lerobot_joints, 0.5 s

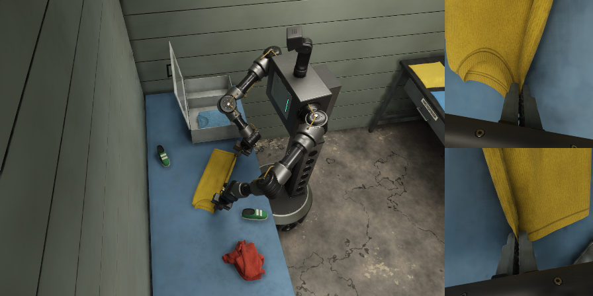R joints 70 -19 -133 95 -78 -31 161, 348 -40 29, 30 -23 -92, 74 -56 38, 3. L joints 74 35 -123 79 -24 -9 7, 582 273 29, 30 -22 -93, -75 55 -37, 4. Torso joints 838. Base. Camera 830 1129 1772, -19 -57 -80, -95 31 0
{"right_j1.pos": 70.1, "right_j2.pos": -18.5, "right_j3.pos": -133.1, "right_j4.pos": 95.2, "right_j5.pos": -78.0, "right_j6.pos": -31.0, "right_j7.pos": 161.4, "right_grip.pos": 3, "left_j1.pos": 74.1, "left_j2.pos": 34.7, "left_j3.pos": -123.4, "left_j4.pos": 79.1, "left_j5.pos": -24.4, "left_j6.pos": -8.5, "left_j7.pos": 6.9, "left_grip.pos": 3, "t1.pos": 837.9, "forward.pos": 0.0, "left.pos": 0.0, "turn_left.pos": 0.0}

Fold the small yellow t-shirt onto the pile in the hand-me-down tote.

{"right_j1.pos": 70.3, "right_j2.pos": -18.5, "right_j3.pos": -132.9, "right_j4.pos": 95.4, "right_j5.pos": -78.1, "right_j6.pos": -30.8, "right_j7.pos": 161.5, "right_grip.pos": 24, "left_j1.pos": 74.3, "left_j2.pos": 34.9, "left_j3.pos": -123.4, "left_j4.pos": 79.5, "left_j5.pos": -24.4, "left_j6.pos": -8.8, "left_j7.pos": 6.9, "left_grip.pos": 21, "t1.pos": 837.9, "forward.pos": 0.1, "left.pos": 0.0, "turn_left.pos": 0.0}
